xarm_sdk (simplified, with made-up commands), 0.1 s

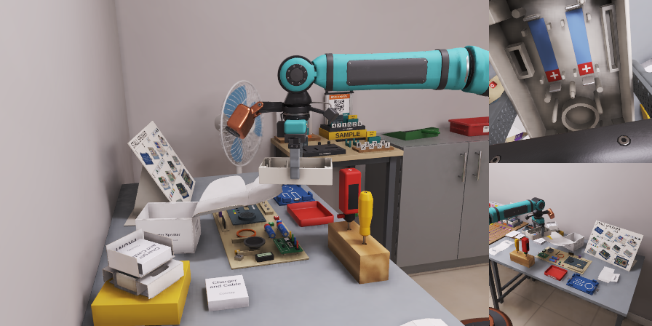R 629 -202 236, 0 1 -100, 44 90 1, 103. Camera 998 720 515, -24 -94 -26, -96 26 -4
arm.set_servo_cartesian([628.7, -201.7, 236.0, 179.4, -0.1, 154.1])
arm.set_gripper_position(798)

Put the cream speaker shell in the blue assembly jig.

arm.set_servo_cartesian([599.0, -286.5, 227.7, 179.9, 0.0, 141.1])
arm.set_gripper_position(721)
